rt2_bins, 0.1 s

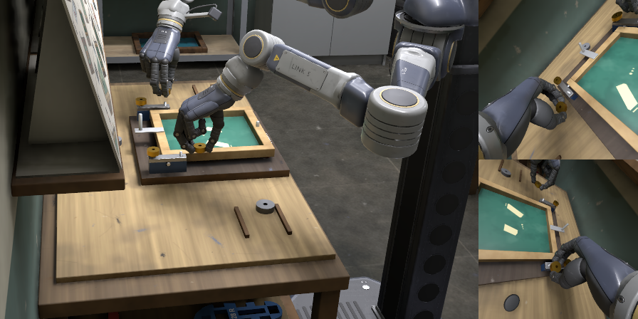R 533 -149 101, 0 1 -100, 52 86 1, 18, tips 15 29 124, 24 62 125, 7 63 125, -10 42 56, -22 42 51. L 504 157 102, -1 0 -100, -97 25 1, 18, tips 15 -29 124, 24 -62 125, 7 -62 126, -10 -42 56, -22 -41 51. Base. Camera 734 1411 727, -22 -86 -46, -97 22 5

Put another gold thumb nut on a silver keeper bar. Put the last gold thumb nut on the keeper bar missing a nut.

0 128 130 127 129 128 142 246 128 128 128 128 128 128 128 128 128 128 128 128 128 128 128 135 120 127 128 127 141 246 128 128 128 128 128 128 128 128 128 128 128 128 128 128 128 128 128 128
